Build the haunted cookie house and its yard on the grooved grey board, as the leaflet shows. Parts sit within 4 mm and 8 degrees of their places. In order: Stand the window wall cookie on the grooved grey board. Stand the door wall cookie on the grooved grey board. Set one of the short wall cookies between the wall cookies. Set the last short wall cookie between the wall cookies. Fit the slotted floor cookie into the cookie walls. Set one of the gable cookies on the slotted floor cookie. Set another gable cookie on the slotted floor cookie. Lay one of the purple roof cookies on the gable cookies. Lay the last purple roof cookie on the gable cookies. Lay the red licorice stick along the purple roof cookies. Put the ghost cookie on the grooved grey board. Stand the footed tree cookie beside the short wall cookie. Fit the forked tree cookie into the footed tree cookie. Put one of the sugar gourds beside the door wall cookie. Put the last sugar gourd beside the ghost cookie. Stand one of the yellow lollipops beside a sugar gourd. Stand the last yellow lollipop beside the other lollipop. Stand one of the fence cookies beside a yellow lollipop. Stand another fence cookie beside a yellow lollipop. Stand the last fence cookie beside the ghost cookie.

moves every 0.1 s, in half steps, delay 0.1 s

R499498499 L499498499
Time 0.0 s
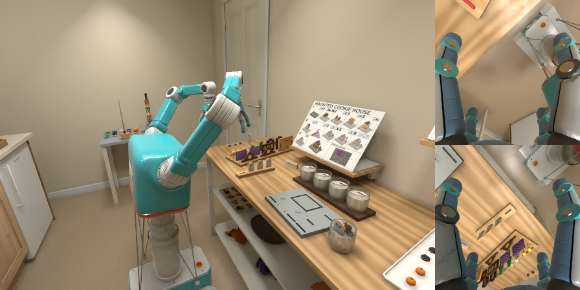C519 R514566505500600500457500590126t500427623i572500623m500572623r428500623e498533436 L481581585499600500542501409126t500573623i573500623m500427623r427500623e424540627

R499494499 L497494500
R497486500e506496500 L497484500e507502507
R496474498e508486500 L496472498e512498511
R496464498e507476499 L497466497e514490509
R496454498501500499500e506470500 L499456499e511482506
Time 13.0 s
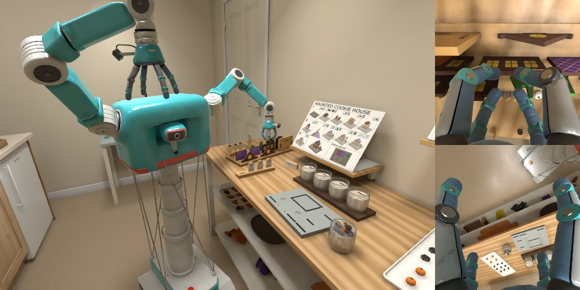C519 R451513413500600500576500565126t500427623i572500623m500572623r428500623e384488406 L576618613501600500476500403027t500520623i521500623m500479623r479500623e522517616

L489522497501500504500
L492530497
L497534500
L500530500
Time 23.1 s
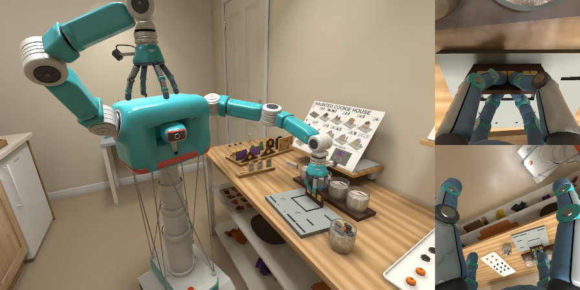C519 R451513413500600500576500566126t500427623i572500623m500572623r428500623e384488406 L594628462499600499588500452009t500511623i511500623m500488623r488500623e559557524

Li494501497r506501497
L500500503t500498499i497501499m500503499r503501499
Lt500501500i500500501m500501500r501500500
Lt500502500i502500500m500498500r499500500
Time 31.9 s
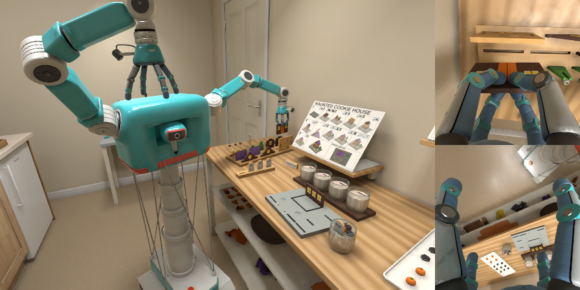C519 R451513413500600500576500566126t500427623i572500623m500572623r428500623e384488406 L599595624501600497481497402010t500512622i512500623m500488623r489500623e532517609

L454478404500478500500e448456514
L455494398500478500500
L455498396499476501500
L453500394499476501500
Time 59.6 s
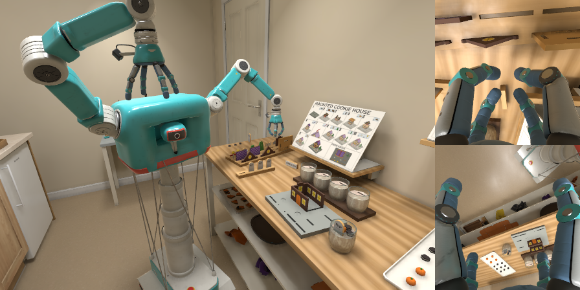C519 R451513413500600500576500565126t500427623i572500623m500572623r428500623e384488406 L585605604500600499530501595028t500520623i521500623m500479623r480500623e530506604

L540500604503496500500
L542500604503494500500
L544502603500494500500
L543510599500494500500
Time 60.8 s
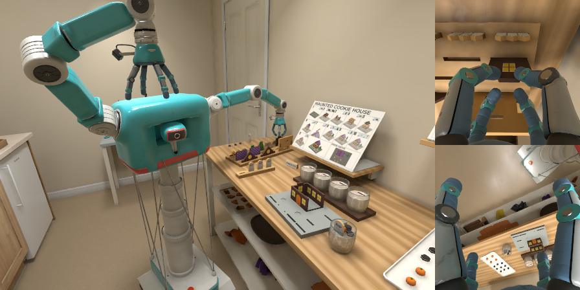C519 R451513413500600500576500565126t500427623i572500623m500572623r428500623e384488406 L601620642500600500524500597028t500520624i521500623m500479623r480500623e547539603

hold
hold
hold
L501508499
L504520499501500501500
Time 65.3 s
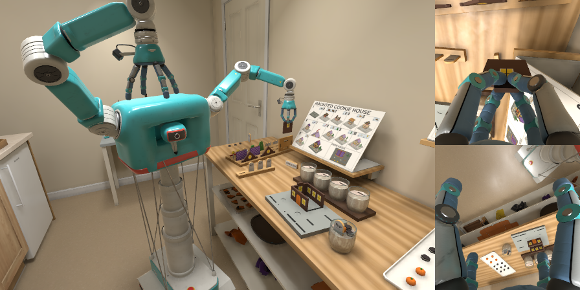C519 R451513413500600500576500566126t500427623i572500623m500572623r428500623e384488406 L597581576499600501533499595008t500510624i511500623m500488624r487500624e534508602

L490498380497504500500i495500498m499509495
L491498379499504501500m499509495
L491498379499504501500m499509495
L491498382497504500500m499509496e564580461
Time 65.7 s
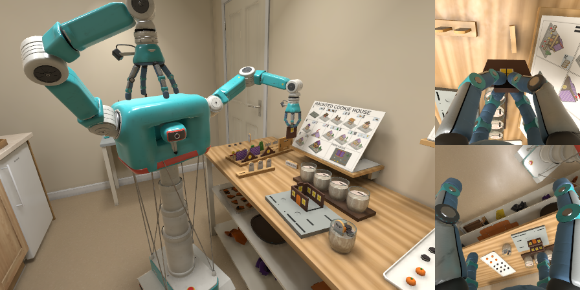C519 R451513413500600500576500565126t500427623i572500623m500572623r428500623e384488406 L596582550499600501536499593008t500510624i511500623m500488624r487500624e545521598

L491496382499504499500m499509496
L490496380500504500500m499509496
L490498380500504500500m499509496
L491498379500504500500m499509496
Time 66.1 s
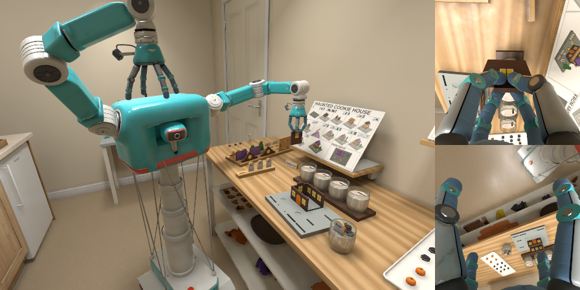C519 R451513413500600500576500565126t500427623i572500623m500572623r428500623e384488406 L594582524500600500539500592008t500510624i511500623m500488624r487500624e558537583

L491498379499504501500m499509496
L490498380499506501500m499509496
L490500380m498509496
L490498380499504499500m498509496e509504390
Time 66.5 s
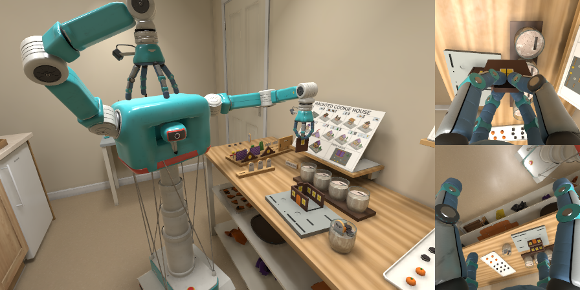C519 R451513413500600500576500565126t500427623i572500623m500572623r428500623e384488406 L592582498499600500542500591008t500510624i511500623m500488624r487500624e565545559

L490498380499506499500m498509496e501490387
L491496382m498509496
L490498380500504500500m498509496
L490500380500506500500m498509495
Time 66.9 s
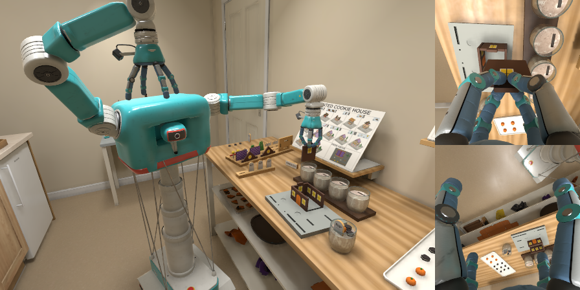C519 R451513413500600500576500566126t500427623i572500623m500572623r428500623e384488406 L590582471500600500545500589008t500510624i511500623m500488624r487500624e563543533

L489518389m498509495
L491548406499502499500m498509496
L495576435499502499500m498509496
L500594470m498509496
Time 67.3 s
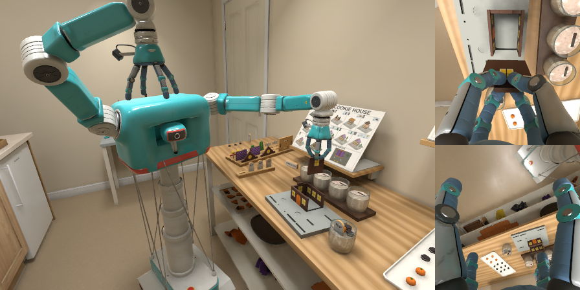C519 R451513413500600500576500565126t500427623i572500623m500572623r428500623e384488406 L588589449500600501548499588008t500510624i511500623m500488624r487500624e553545510

L500590494m498509496
L500564503m498509496
L499536501m498509496
Lm498509496
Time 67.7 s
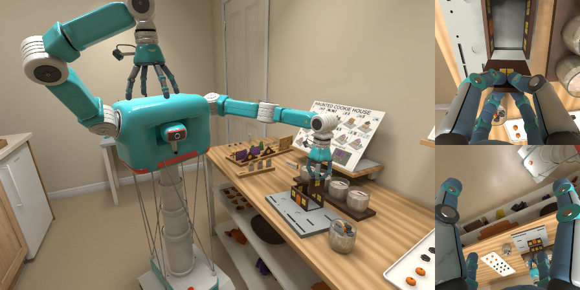C519 R451513413500600500576500566126t500427623i572500623m500572623r428500623e384488406 L589606446500600500548500588008t500510624i511500623m500488624r487500624e552552509

Lm498509496
L500496503m498509496
Lm498509496
Li496500498m498509496
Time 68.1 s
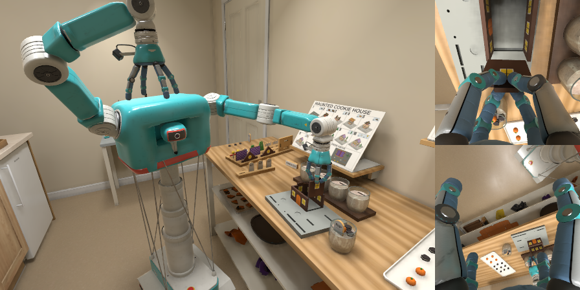C519 R451513413500600500576500565126t500427623i572500623m500572623r428500623e384488406 L589607446500600500548500588008t500510624i511500623m500488624r487500624e552552509

Lm498509496
L500496503500498500500m498509496
L501494504501494499500m498509496
L503494503m498509496
Lm498509496
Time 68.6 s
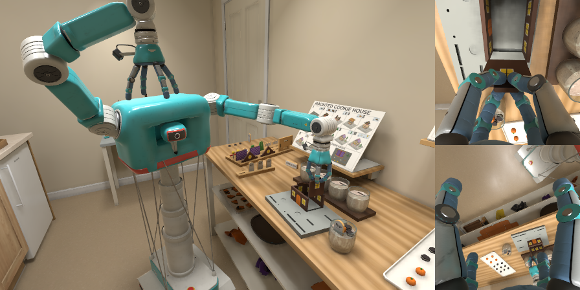C519 R451513413500600500576500565126t500427623i572500623m500572623r428500623e384488406 L589606447501600501546499589008t500510624i511500623m500488624r487500624e551552509

Lm498509496
Lm498509496
Lm498509496
L497500503m498509496
L497504503m498509496
L500506503m498509496
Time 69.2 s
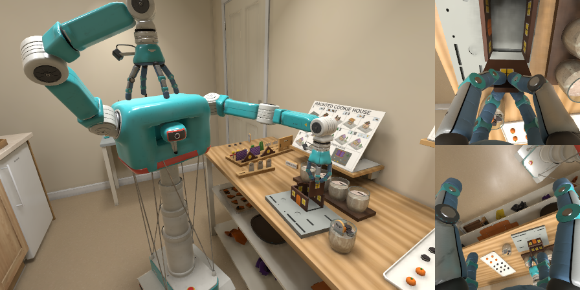C519 R451513413500600500576500566126t500427623i572500623m500572623r428500623e384488406 L589607447501600501546499589008t500510624i511500623m500488624r487500624e552552509

L499504501m498509495
Lm498509495
L499498501m498509496
Lm498509496
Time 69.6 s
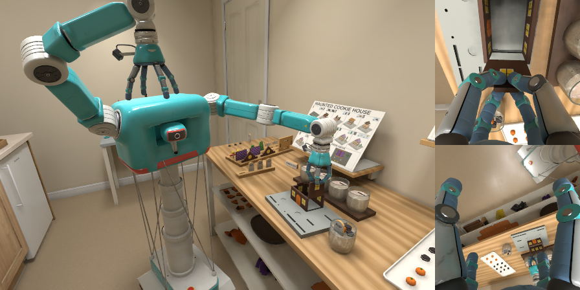C519 R451513413500600500576500565126t500427623i572500623m500572623r428500623e384488406 L589608447501600501546499589008t500510624i511500623m500488624r487500624e551553509

Lm498509496
L499500501m498509496
L499514501m498509496
L500532503t499493496m498509496
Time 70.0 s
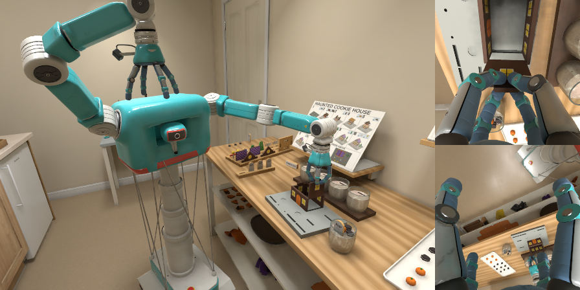C519 R451513413500600500576500565126t500427623i572500623m500572623r428500623e384488406 L589610447501600501546499589008t500510624i511500623m500488624r487500624e551554509

L500542503m498509496
L501544501m498509496
L500542503m498509495
L500536503m498509496
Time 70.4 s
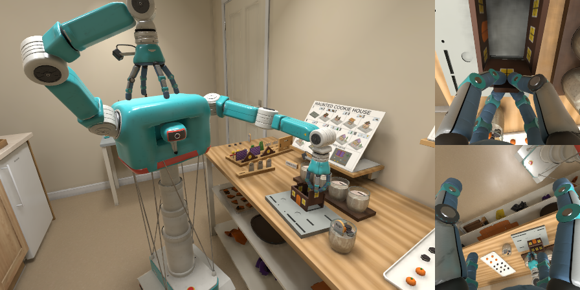C519 R451513413500600500576500565126t500427623i572500623m500572623r428500623e384488406 L589619447501600501546499589008t500510624i511500623m500488624r488500623e549558507

L499524501m498509496
L500512500m498509496
L500504500m498509496
Lt499493497m498509496
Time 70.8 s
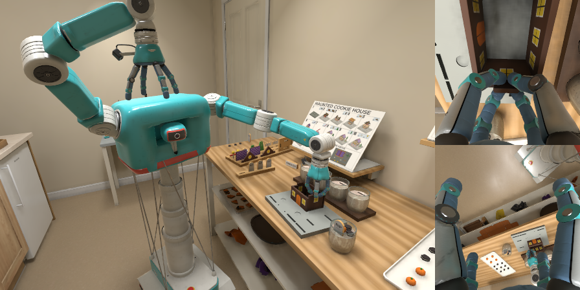C519 R451513413500600500576500565126t500427623i572500623m500572623r428500623e384488406 L589623447501600501546499589008t500510624i511500623m500488624r488500623e548560506

Lt499493497m498509496
Lm498509495
L498502504m498509495
L498494504m498509495
L500488503m498509496
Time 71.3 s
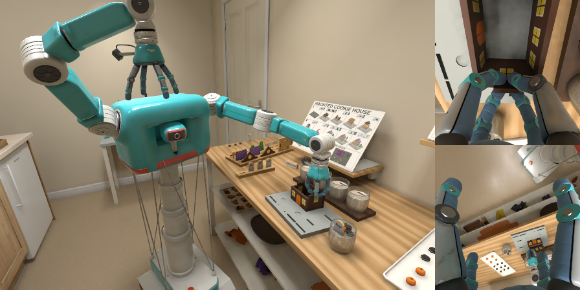C519 R451513413500600500576500566126t500427623i572500623m500572623r428500623e384488406 L589623447501600501546499589008t500510624i511500623m500488624r488500623e548560506

Lt499493496m498509496
L499490501t499493496m498509496
Lt499493496m498509496
Lt499493497m498509496
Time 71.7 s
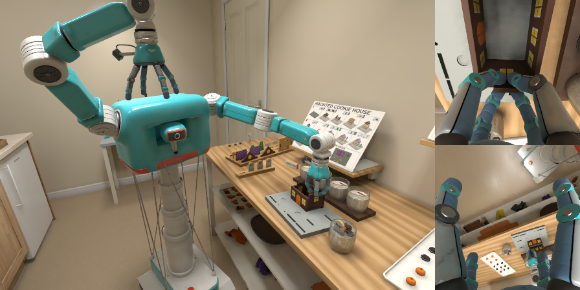C519 R451513413500600500576500565126t500427623i572500623m500572623r428500623e384488406 L589621447501600501546499589008t500510624i511500623m500488624r488500623e549559507

Lt499493497m498509496
L499500501t499493497m498509496
L497504500t499493496m498509495
L497506500t499493496m498509495
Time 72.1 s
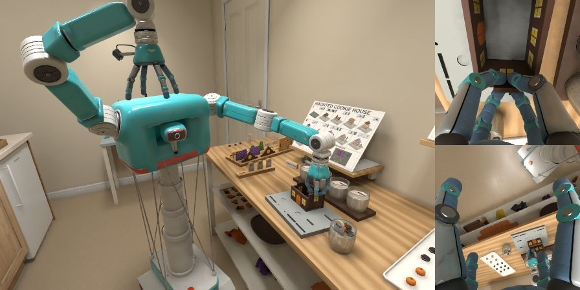C519 R451513413500600500576500566126t500427623i572500623m500572623r428500623e384488406 L589622447501600501546499589008t500510624i511500623m500488624r488500623e549559506

L500506500t499493496m498509495
L499504501t499493497m498509496
Lt499493497m498509496
Lt499493497m498509496
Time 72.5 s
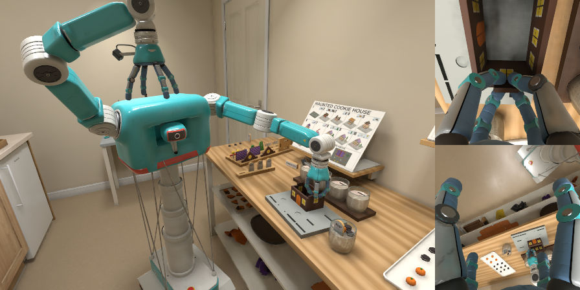C519 R451513413500600500576500566126t500427623i572500623m500572623r428500623e384488406 L589624447501600501546499589008t500510624i511500623m500488624r488500623e548560506

Lt499493496m498509496
Lt499493496m498509496
L500500500t499493496m498509496
L499504501t499493497m498509496
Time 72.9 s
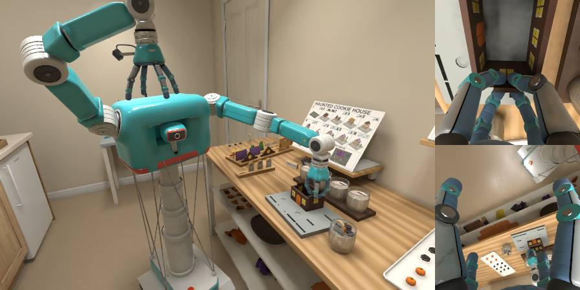C519 R451513413500600500576500566126t500427623i572500623m500572623r428500623e384488406 L589624447501600501546499589008t500510624i511500623m500488624r488500623e548560505

L497506500t499493497m498509496
Lt499493497m498509496
L499498501m498509496
Lm498509496
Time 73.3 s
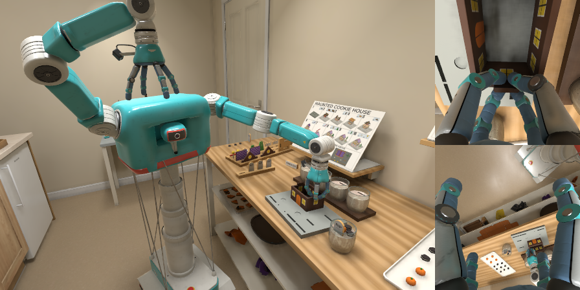C519 R451513413500600500576500566126t500427623i572500623m500572623r428500623e384488406 L589625447501600501546499589008t500510624i511500623m500488624r488500623e547561505

Lt499493496m498509495
Lt500496498i498500499m499505498r505500498
Lt500499500i499500500m500501500r501500500
Lt500501500i501500500m500499500r499500500
Lt500503500i503500500m500497500r497500500
Lt500504499i504500499m500496499r496500499
Lt500508499i508500499m500493499r493500499
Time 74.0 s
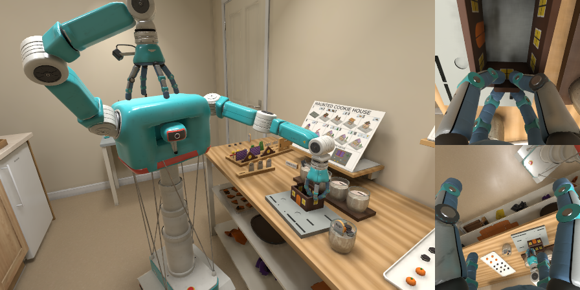C519 R451513413500600500576500565126t500427623i572500623m500572623r428500623e384488406 L589625447501600501546499589014t500513624i514500623m500485624r485500624e547561505

Lt500509499i509500500m500492499r491500499
Lt500506500i505500501m500495500r496500501
Lr499500501
Lr501500500
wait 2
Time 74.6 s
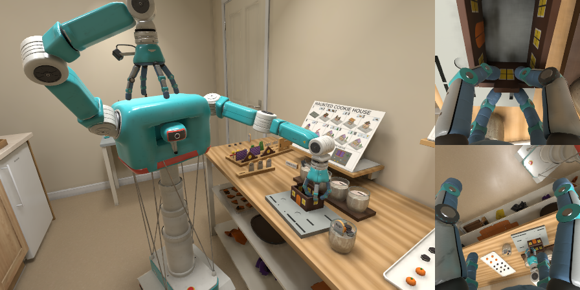C519 R451513413500600500576500565126t500427623i572500623m500572623r428500623e384488406 L589625447501600501546499589029t500521624i521500623m500479624r480500623e547561505

L499492501
L499480501t500499499
L500466503
L499452501
L499450501
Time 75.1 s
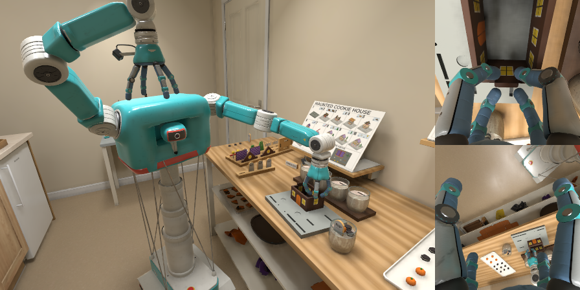C519 R451513413500600500576500565126t500427623i572500623m500572623r428500623e384488406 L589621447501600501546499589028t500520623i521500623m500479624r480500623e549558507

L499458501
L499472501
hold
hold
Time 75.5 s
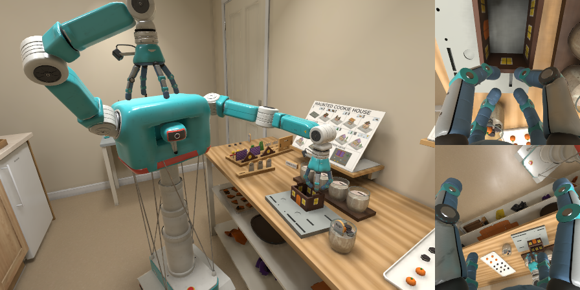C519 R451513413500600500576500566126t500427623i572500623m500572623r428500623e384488406 L589613447501600501546499589028t500520623i521500623m500479624r480500623e551555508

hold
B496500498
B485500492
B470500483
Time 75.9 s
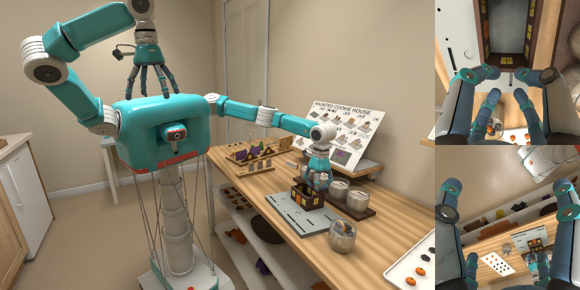C519 R451513413500600500575500566126t500427623i572500623m500572623r428500623e382488408 L589614448501600501546499589028t500520623i521500623m500479624r480500623e549555511

B460501472
R490494509 L491490505 B459501468
R497498500 B467500471
B482500476
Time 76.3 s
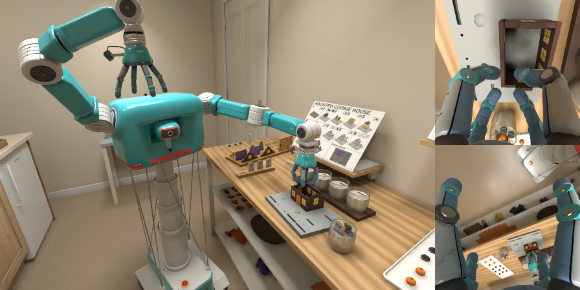C519 R435512427501600500578500563126t500427623i572500623m500572623r428500623e368488422 L575612456501600500549499587028t500520623i521500623m500479624r480500623e539555518

hold
R505500493 L503502497
hold
hold
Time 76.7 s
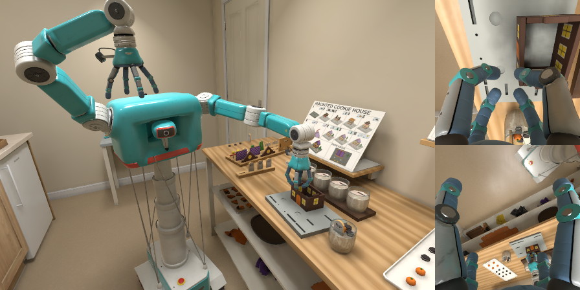C519 R432513426500600500580500560126t500427623i572500623m500572623r428500623e364488425 L572614451501600501552499585028t500520623i521500623m500479624r480500623e538555515

L497494503
hold
hold
hold
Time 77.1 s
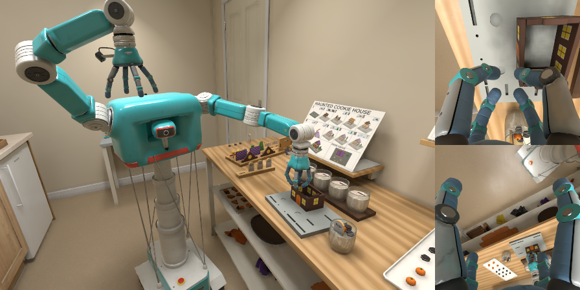C519 R431513427500600500580500560126t500427623i572500623m500572623r428500623e364488425 L572614451501600501552499585028t500520623i521500623m500479624r480500623e537555515

hold
L498480513500502500500t500503500i502500500m500498500r497500500 B500500500
L500466530500504500500t500510500i510500500m500491500r490500500
L501466561500508500500
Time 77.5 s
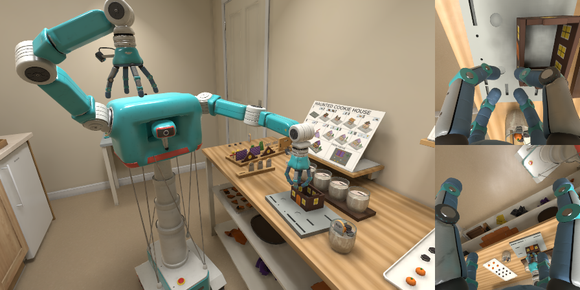C519 R431513427500600500580500560126t500427623i572500623m500572623r428500623e364488425 L571611453501600501553499585030t500522623i522500623m500478624r478500623e541554520

L498472591500514500500i507500500
L498474606500516500500
L497474607500518500500
L497476607500518500500
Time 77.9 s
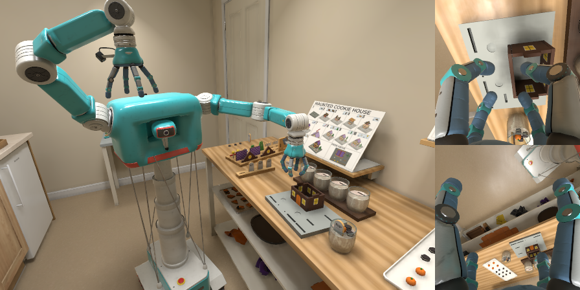C519 R431513427500600500580500560126t500427623i572500623m500572623r428500623e364488425 L571606472501600501561498579046t500530623i530500623m500470624r470500623e552553544

L498476606500516500500
L501478606500514500500
L505480608500514500500
L508482608500514500500
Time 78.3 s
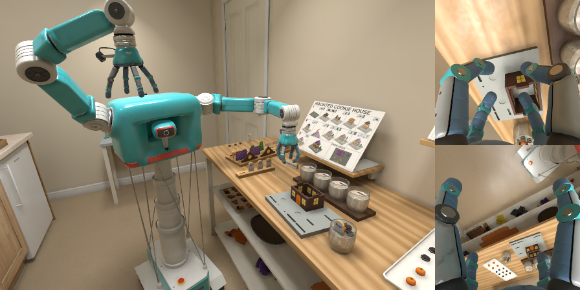C519 R431513427500600500580500560126t500427623i572500623m500572623r428500623e364488425 L571602495501600501570499572046t500530623i530500623m500470624r470500623e555549568

L513482607500512500500
L517484606500512500500
L520486606500510500500
L523486606500508500500
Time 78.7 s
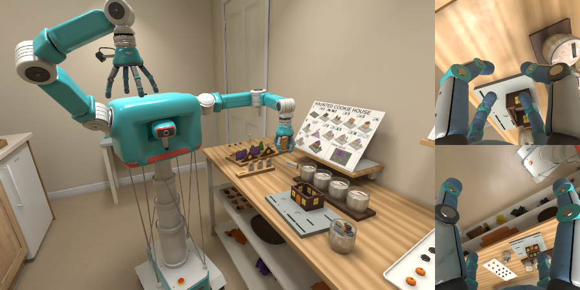C519 R431513427500600500580500560126t500427623i572500623m500572623r428500623e364488425 L575599518502600500576499565046t500530623i530500623m500470624r470500623e551540589

L527488605500508500500
L528490604500506500500
L531492604499504499500
L533494602497504497500
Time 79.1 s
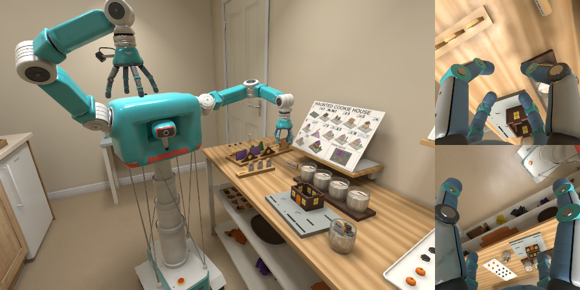C519 R431513427500600500580500560126t500427623i572500623m500572623r428500623e364488425 L580597540502600499579499561046t500530623i530500623m500470624r470500623e542527603

L533496602495506497500
L534498604490504495500
L534500604486504491500
L533504602482506489500
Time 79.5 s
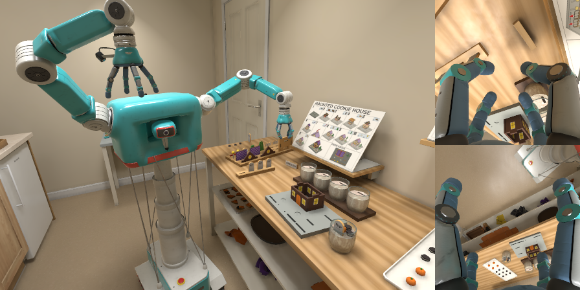C519 R431513427500600500580500560126t500427623i572500623m500572623r428500623e364488425 L588597562505600493581500559046t500530623i530500623m500470624r470500623e532514609

L531508604480506486500
L530510602474506483500
L528510601471504480500e476504530
L526512592470504481500
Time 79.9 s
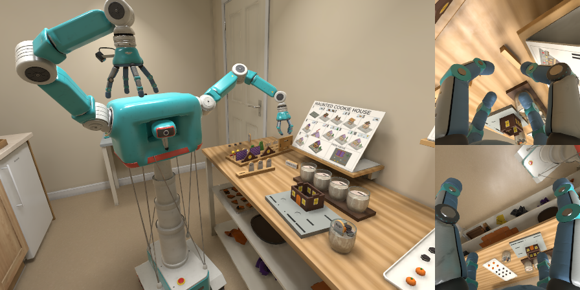C519 R431513427500600500580500560126t500427623i572500623m500572623r428500623e364488425 L595599584515596476583501556046t500530623i530500623m500470624r470500623e526511614

L521516583470506481500
L520520579470504481500
L519520575470504481500
L516518566473504482500
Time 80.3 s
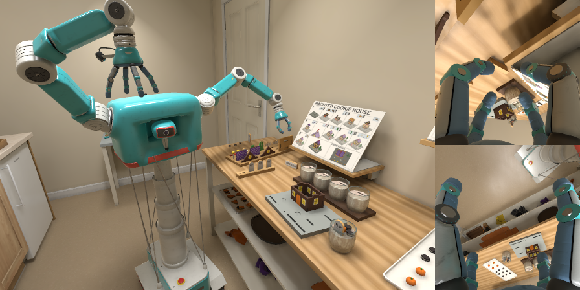C519 R431513427500600500580500560126t500427623i572500623m500572623r428500623e364488425 L600602601527585455584502554046t500530623i530500623m500470624r470500623e526518618

L514516560476502482500
L511514552478500485500
L512510546482502486500
L512510540485502489500
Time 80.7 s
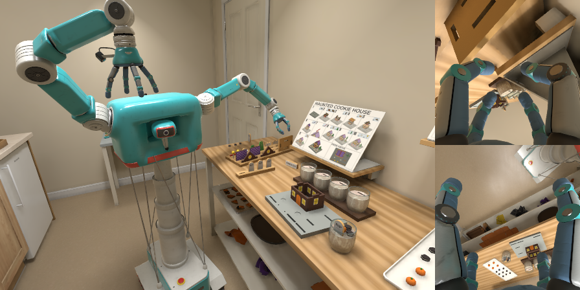C519 R431513427500600500580500560126t500427623i572500623m500572623r428500623e364488425 L603605613535572440585501552046t500530623i530500623m500470624r470500623e535527613

L512512537485500489500
L507522532488500492500
L503530519492500494500
L501526507e500536503
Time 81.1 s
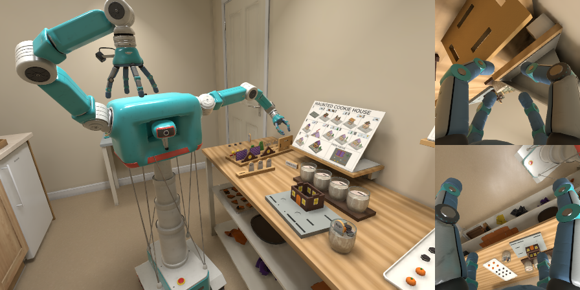C519 R431513427500600500580500560126t500427623i572500623m500572623r428500623e364488425 L606609620538564434586500550046t500530623i530500623m500470624r470500623e542542608

L500512503e495512510
Le497500503
hold
hold
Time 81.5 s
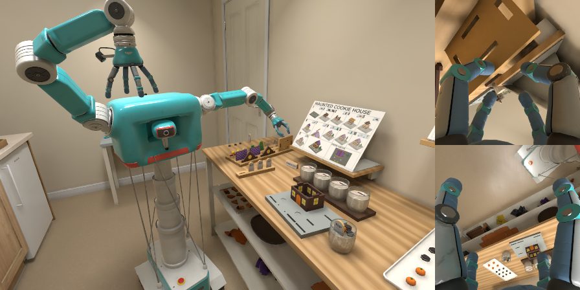C519 R431513427500600500580500560126t500427623i572500623m500572623r428500623e364488425 L606612620539563433586500551046t500530623i530500623m500470624r470500623e542544608

hold
hold
Lt500511501i501500500m500492500r490500501
Lt500520501m500487502r487500502
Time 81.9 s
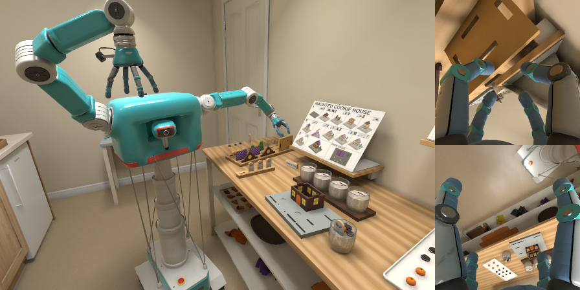C519 R431513427500600500580500560126t500427623i572500623m500572623r428500623e364488425 L606612620540563433586500551050t500532623i530500623m500469624r468500623e542544608

Lt500520501m500487502r487500502
Lt500515500m500487501r487500501
Lt500510500m500487500r487500500
Lt500508500m500487499r487500499
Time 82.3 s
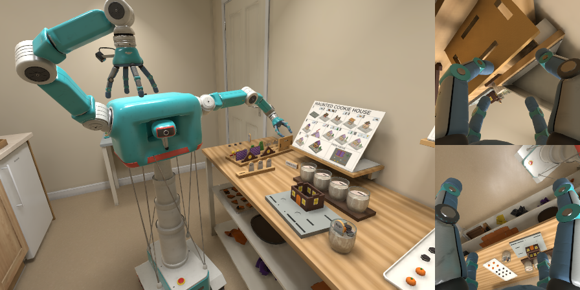C519 R431513427500600500580500560126t500427623i572500623m500572623r428500623e364488425 L606612620540563433586500551088t500554624i531500623m500453625r452500625e542544608

Lt500507500m500486498r487500498
Lt500506500m500487498r487500498
Lt500506500r487500497
Lt500506500m500493499r487500496
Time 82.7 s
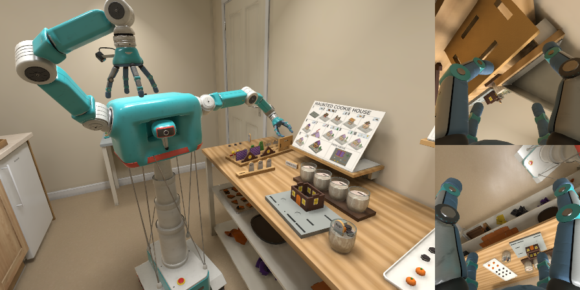C519 R431513427500600500580500560126t500427623i572500623m500572623r428500623e364488425 L606612620540563433586500551111t500563624i531500623m500438624r436500623e542544608

Lt500506499m500495499r487500495
Lt500506499m500495500r487500495
Lt500506498m500496499r487500494
Lt500505499m500496500r488500494
